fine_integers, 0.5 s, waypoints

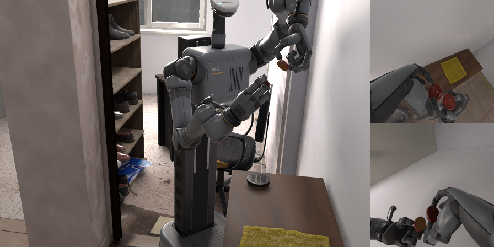R 639 -247 1335, 12 79 60, 79 -44 42, 22, tips 17 20 107, 26 73 109, 6 45 64, -14 43 57. L 641 -186 1372, -5 -78 -63, -65 -45 61, 18, tips 17 -23 109, 26 -70 110, 6 -45 64, -14 -43 56. Camera 1451 -1013 1631, -80 48 -37, 51 86 1
63895,-24703,133461,-6345,-9522,-20810,2195,1716,2020,10728,2634,7267,10869,560,4463,6384,-1357,4300,5671,64055,-18621,137227,21199,-8196,3261,1827,1687,-2255,10863,2600,-6964,11047,560,-4499,6373,-1355,-4275,5650

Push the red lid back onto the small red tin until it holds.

64547,-20173,136531,-6347,-9531,-20804,674,2003,3425,10333,2535,5886,10376,560,4471,6386,-1348,4310,5673,64081,-18572,137242,21191,-8193,3267,345,2174,-4594,9711,2446,-4751,9710,560,-4501,6364,-1353,-4278,5642
